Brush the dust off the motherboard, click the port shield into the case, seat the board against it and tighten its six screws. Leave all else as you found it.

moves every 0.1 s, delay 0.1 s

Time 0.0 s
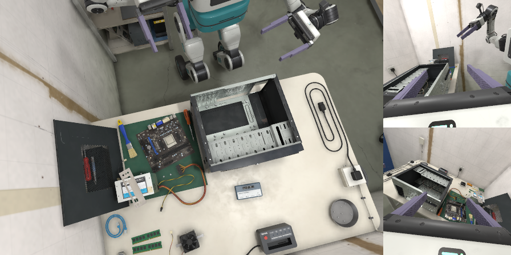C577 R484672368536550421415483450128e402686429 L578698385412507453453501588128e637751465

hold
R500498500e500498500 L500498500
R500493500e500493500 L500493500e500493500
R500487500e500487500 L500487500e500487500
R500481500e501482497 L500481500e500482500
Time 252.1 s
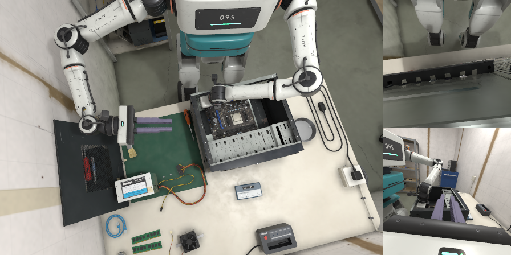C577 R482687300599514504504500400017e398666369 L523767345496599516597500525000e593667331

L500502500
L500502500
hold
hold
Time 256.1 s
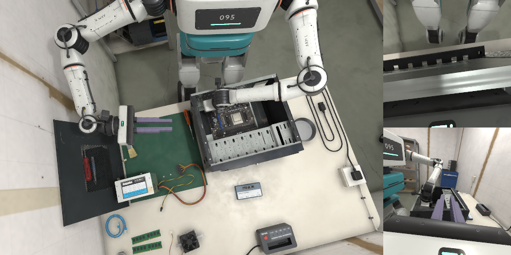C577 R482687300599514504504500400017e398666369 L526764339496599516597500525000e597665331

L503491481
L501496489
hold
hold
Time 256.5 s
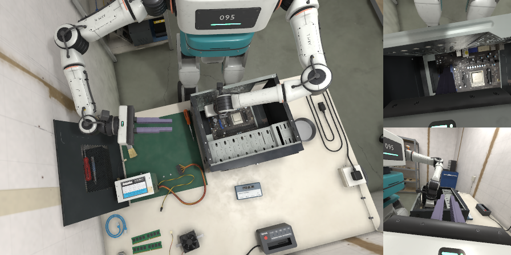C577 R482687300599514504504500400017e398666369 L527761333496599516597500525000e598664331

hold
hold
hold
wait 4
L483503515499500504533
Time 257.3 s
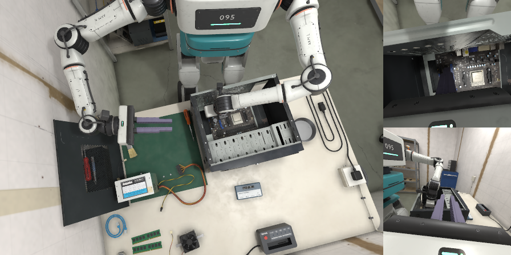C577 R482687300599514504504500400017e398666369 L527761333496599516597500525000e598664331

L468507528498500507500
L473509524499500506500
L488509513
L497507505500500501500
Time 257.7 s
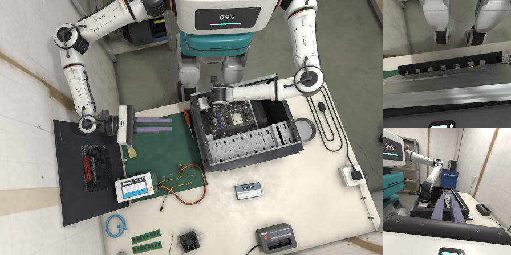C577 R482687300599514504504500400017e398666369 L517765342489598515596507525033e594668331

L499505502
L500504500
L500503499
L500502500
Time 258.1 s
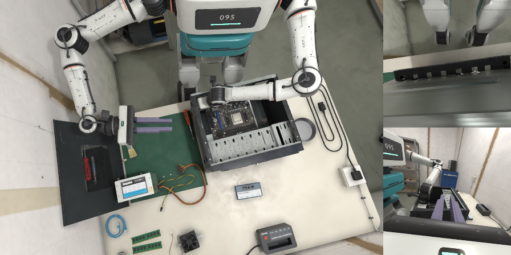C577 R483687300599514504504500400017e398666369 L517766342488598515597508525033e593669331

hold
hold
L501501501
L502501501
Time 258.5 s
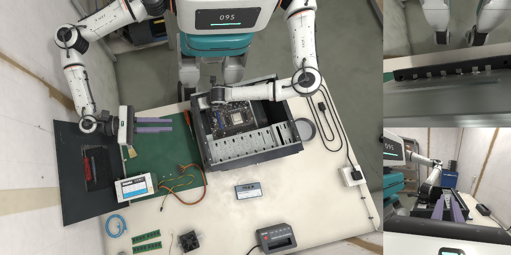C577 R482687300599514504504500400017e398666369 L517767342488598515597508525033e593669331

L503501501
L503501502
L503501502
L503501502
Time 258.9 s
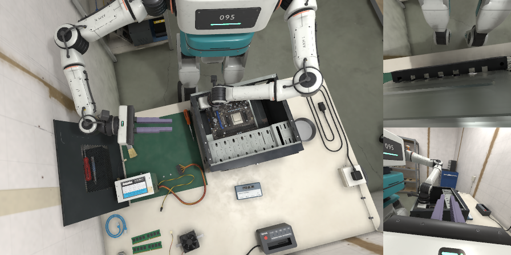C577 R482687300599514504504500400017e398666369 L518766343488598515597508525033e594669331

L503501501
L503501501
L503502501
L502501501
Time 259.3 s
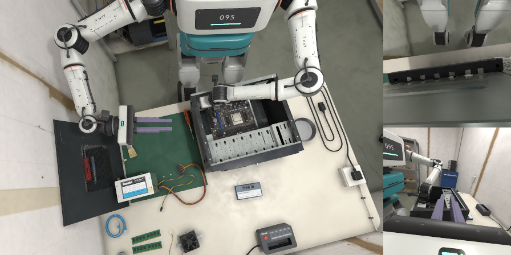C577 R482687300599514504504500400017e398666369 L520767344488598515597508525033e595669332

L502500501
L502500501
L502500501
hold
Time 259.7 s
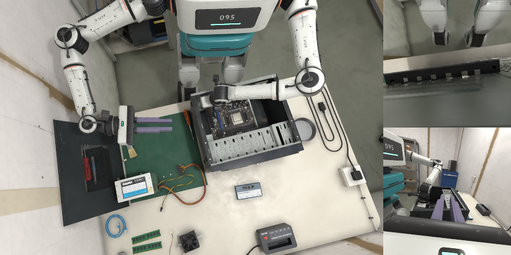C577 R482687300599514504504500400017e398666369 L520767344488598515597508525033e596669332

L501498500
L501495499
L503492497e502490499
L506490492e503488499
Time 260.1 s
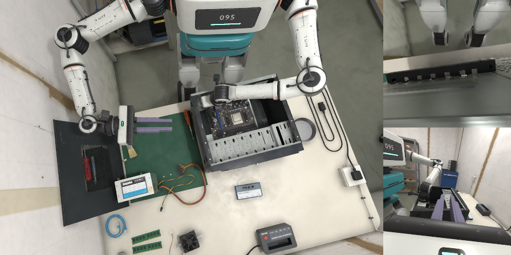C577 R482687300599514504504500400017e398666369 L522764343488598515597508525033e597666331

L511490480501500496500e505493500
L515491470502500494479e502496500
L512495476502500495500e497495499
L506498488501500497500e496497499
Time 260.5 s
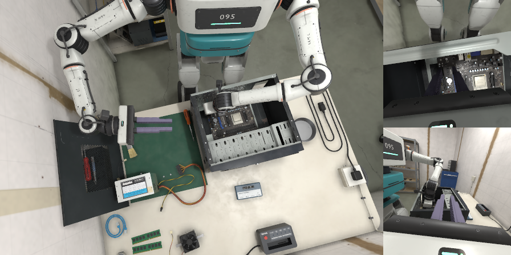C577 R483687300599514504504500400017e398666369 L526761334494598517597501525027e598663331

L502499496e499500500
hold
hold
hold
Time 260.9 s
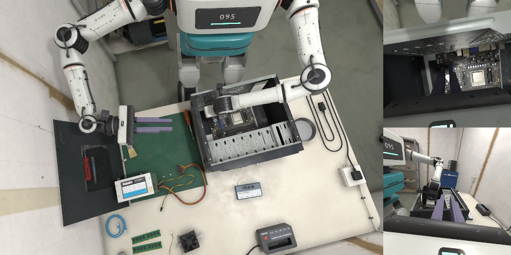C577 R482687300599514504504500400017e398665369 L527761333495598517597500525012e598664331

hold
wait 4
L495504518499500499497
L491507534
L492508530
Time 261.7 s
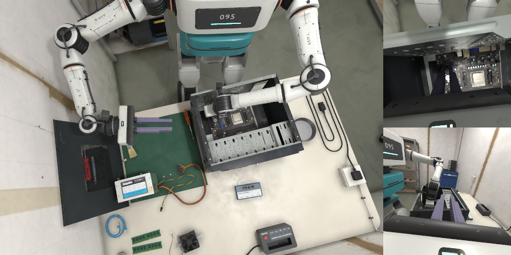C577 R483687300599514504504500400017e398665369 L525762338496599516597500525012e595664331

L496508517
L498508508
L499506504
L500503501
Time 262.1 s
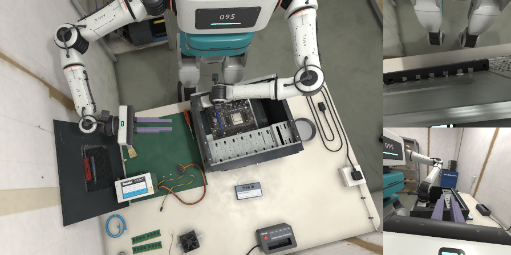C577 R483687300599514504504500400017e398665369 L524766345496599516597500525008e593666331

L500501500
hold
hold
L500501500
L500503500
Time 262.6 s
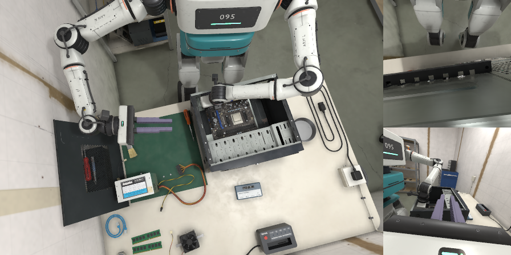C577 R482687300599514504504500400017e398665369 L524767345496599516597500525008e593666331

L500503500
L500503500
hold
hold
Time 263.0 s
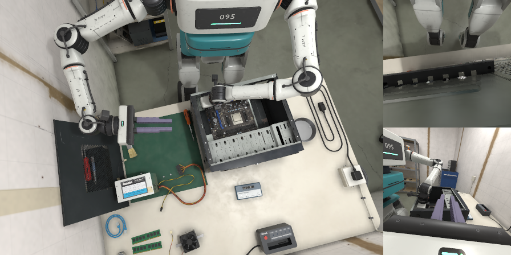C577 R482687300599514504504500400017e398665369 L524768345496599516597500525008e593667331

hold
L500500500500500500492
hold
hold
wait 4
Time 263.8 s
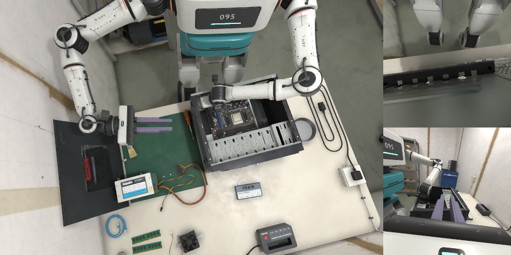C577 R482687300599514504504500400017e398665369 L524768345496599516597500525000e593667331

hold
L501496499
L501490498
L503484493
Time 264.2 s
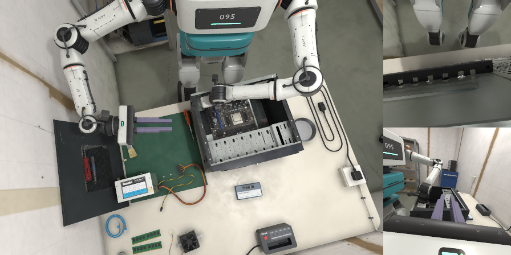C577 R482687300599514504504500400017e398665369 L524766344496599516597500525001e594666331

L507482488
L511483487500496500500
L515487489500492500500
L517492493500487500500
